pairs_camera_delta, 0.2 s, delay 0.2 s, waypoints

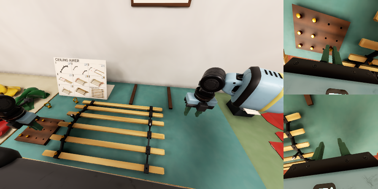R 254 97 483, 0 72 69, 99 9 -9, 44. L -565 182 515, 1 72 70, 99 7 -9, 11. Base. Head 8 44. Camera 563, 0 -72 -69

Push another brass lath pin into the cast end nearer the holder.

R: position x=+0 y=+0 z=+0 rotation rx=-0.1 ry=+0.0 rz=+0.0 | L: position x=+33 y=-39 z=+17 rotation rx=-0.2 ry=+0.4 rz=-0.2 grip=-11 | base forward=+1 left=+0 turn_left=+0.0 | head pan=+0.2 tilt=-0.1
